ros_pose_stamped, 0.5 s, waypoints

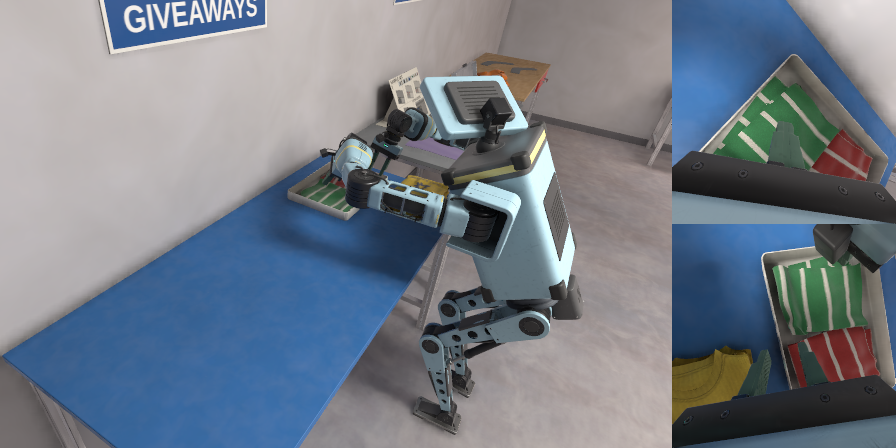R 532 -87 948, 21 28 -94, 98 1 22, 39. L 678 48 903, 50 2 -86, 46 -85 25, 0. Base. Camera -57 1329 1694, 39 -74 -56, -86 -51 8
right_pose: {position: {x: 0.5323, y: -0.0874, z: 0.9476}, orientation: {x: -0.682, y: -0.710, z: -0.174, w: 0.022}}
right_gripper: {position: 0.0386}
left_pose: {position: {x: 0.6782, y: 0.0479, z: 0.9027}, orientation: {x: 0.928, y: 0.265, z: 0.253, w: 0.061}}
left_gripper: {position: 0.0000}
base: {forward: 0.0000, left: 0.0000, turn_left: 0.000}

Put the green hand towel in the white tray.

right_pose: {position: {x: 0.5323, y: -0.0874, z: 0.9478}, orientation: {x: -0.681, y: -0.711, z: -0.174, w: 0.023}}
left_pose: {position: {x: 0.7718, y: 0.0334, z: 0.8498}, orientation: {x: 0.951, y: -0.028, z: 0.309, w: 0.009}}
base: {forward: 0.0000, left: 0.0001, turn_left: 0.000}
